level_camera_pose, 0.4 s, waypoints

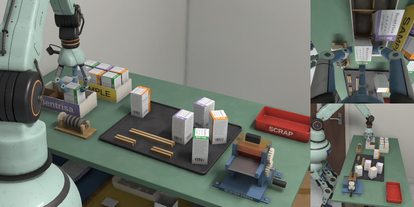R -278 737 1464, 0 100 0, 84 0 54, 50, tips 0 -33 146, 29 16 146, -28 16 146. Base. Camera 843, 0 48 88, 100 0 0
R430684616500600500584500554050t500500500i500500500m500500500 B500500500

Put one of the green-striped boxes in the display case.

R430687616500600500584500554035t500504499i496498499m504497499 B499500500
